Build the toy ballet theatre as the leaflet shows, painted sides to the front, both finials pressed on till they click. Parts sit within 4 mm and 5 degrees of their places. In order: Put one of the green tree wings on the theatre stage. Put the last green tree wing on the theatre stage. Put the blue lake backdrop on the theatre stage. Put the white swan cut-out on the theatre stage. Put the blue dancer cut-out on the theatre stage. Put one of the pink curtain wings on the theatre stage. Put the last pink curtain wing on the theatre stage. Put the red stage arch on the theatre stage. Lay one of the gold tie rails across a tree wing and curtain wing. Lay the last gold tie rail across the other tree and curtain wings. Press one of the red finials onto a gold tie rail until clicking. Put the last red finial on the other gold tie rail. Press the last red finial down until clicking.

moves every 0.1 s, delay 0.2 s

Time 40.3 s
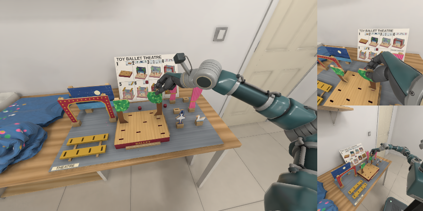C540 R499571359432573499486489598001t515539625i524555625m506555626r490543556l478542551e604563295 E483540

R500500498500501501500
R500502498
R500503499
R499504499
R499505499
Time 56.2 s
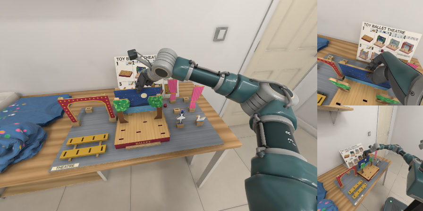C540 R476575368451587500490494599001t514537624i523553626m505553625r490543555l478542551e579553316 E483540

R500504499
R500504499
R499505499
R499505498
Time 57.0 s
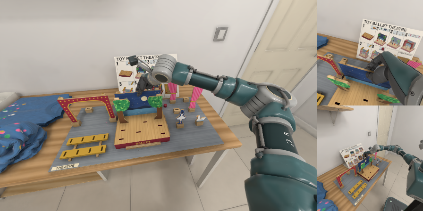C540 R476579368451587500490494599002t514537624i523553626m505554625r490543555l478542551e579555316 E483540

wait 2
Rt501511497i499494498m500495498
Rt499500500i500499500m500499500
Rt500499500i500501500m500501500
Rt500499500i500502500m500502500
Rt500499499i500502499m500502499
Rt500498500i500503500m500503500
Rt500497500i499503500m500503500
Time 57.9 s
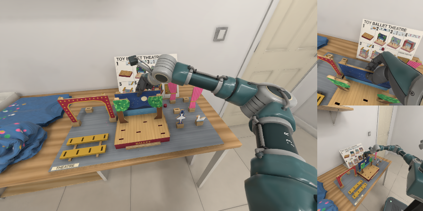C540 R476578368451587500490494599006t514535624i523555626m505556625r490543555l478542551e579555316 E483540

Rt501498500i500505500m500503500r500498502l500499502
Rt501500500m501502500r500499504l500499503
Ri501503500m501502500r500498507l501498506
R499495499l500500504
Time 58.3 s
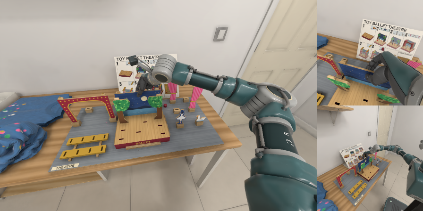C540 R476578368451587500490494599012t514533624i523560625m506560625r490542559l478540553e579555316 E483540

R499487499t501500500r500500504l500500502
R501475498r500500502l500500502
R503465498r500500502e499484499
R507461498500500497500r500500502e499479498
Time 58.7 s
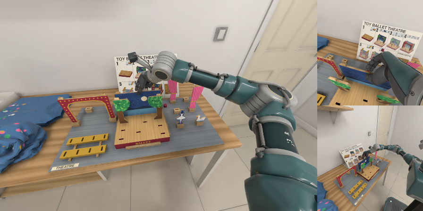C540 R476573368451587500490494599013t515533624i524561626m506561625r490541564l478540557e579553316 E483540

R514464496500500494500r500500502l501500501
R524475495501500491500t500494500i500506500m500506500r500499501
R534490494502500488500t500493500m500507500l500500501
R540506493502500486500i500505500l500499501
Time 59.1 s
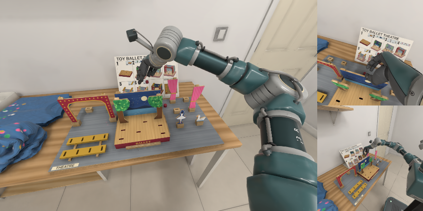C540 R485558366460592501490494599019t515530624i524564625m506564625r490540566l479540559e580545315 E483540

R542518493503500485500
R541525493503500484500
R541527492502500484500e523505484
R541526492502499485500
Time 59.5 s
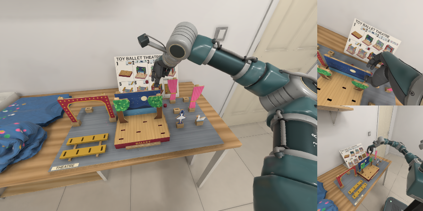C540 R501565364479598504489493599026t515526624i524567626m506567625r490540566l479539559e588546309 E483540

R541526492502499485500
R541527492502500485500
R540527493502500485500
R540527493502500485500
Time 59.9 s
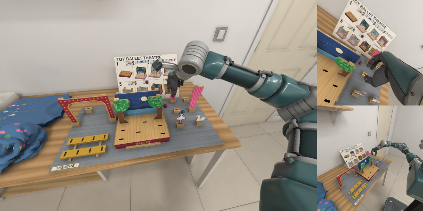C540 R520578362501600508486493599026t515526624i524567626m506567625r490540566l479539559e598550302 E483540

R541527493502500484500
R541527492502500485500
R540528492502500485500
R537526493502499486500
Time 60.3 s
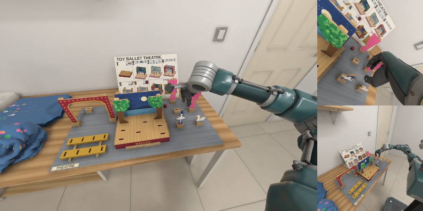C540 R539590359523597510485493599026t515526624i524567626m506567625r490540566l479539559e606555293 E483540

R531523495502499488500
R523518496502500491500
R514513496501500494500
R507507497
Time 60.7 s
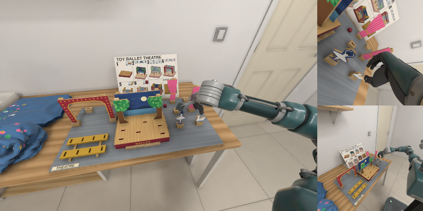C540 R554600357540591514483493598026t515526624i524567626m506567625r490540566l479539559e611558286 E483540

hold
hold
hold
hold
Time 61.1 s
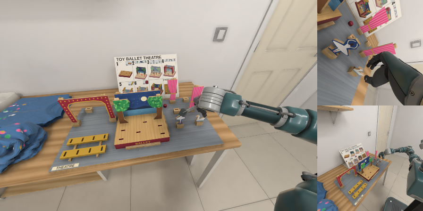C540 R555602357541590514482493598026t515526624i524567626m506567625r490540566l479539559e612559284 E483540

hold
R499507500
R499514500500500499500
R499520499
R499522499t500503500i500497500m500498500
R499519499t500505500i500495500m500496500
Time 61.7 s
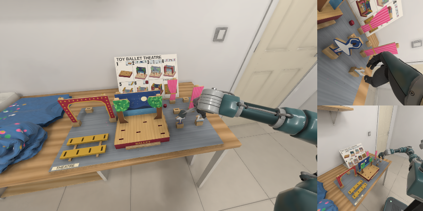C540 R555607357542590513483494598026t515526624i524567626m506567625r490540566l479539559e611560285 E483540

R499512499i500494500m500496500
R499505499t500504500m500496500
Rt500502500m500499500
Rt500506498i500496499m500497499r500501498l500501499
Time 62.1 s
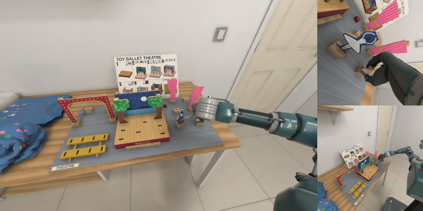C540 R555613357542590513482494598016t515531624i524561626m506563625r490540566l479539559e611561286 E483540

Rt500503500i500497500m500496500r500501500l501500500
Rt500502501i500495500r500500501
Rt500501501i500496500m500497501l500500501
Rt500504500i500495500m500496500
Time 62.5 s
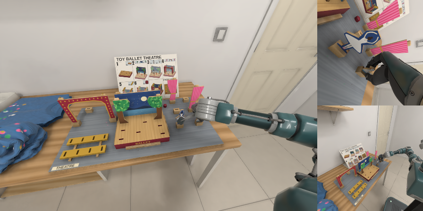C540 R555613357542590513482494598009t515535624i524558625m506560625r490541565l479539559e611561286 E483540

Rt500505500i500495500m500495500
Rt499500500i500499500m500495500
Rt500500499m500498500
Rt501507498i499496499m500499499r500500499l500500499
